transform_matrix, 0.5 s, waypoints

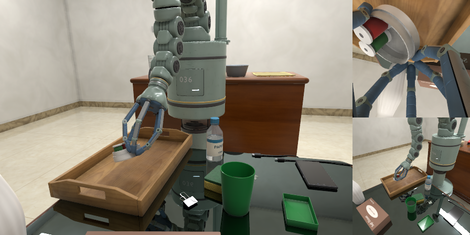R 590 -52 112, 64 -13 -76, 58 72 38, 66, tips 0 -96 190, 9 -3 192, 6 9 192, -6 9 192, -11 -3 191. Camera 1115 230 365, -92 -28 -27, -28 96 -3
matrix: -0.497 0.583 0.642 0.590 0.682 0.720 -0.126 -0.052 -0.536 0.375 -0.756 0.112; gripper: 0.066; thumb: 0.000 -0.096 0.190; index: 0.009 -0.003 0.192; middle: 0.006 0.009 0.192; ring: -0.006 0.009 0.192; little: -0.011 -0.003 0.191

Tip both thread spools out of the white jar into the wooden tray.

matrix: -0.073 0.707 0.704 0.601 0.962 0.235 -0.136 -0.096 -0.262 0.667 -0.697 0.120; gripper: 0.052; thumb: 0.000 -0.072 0.195; index: 0.014 -0.005 0.193; middle: 0.006 0.008 0.191; ring: -0.006 0.008 0.191
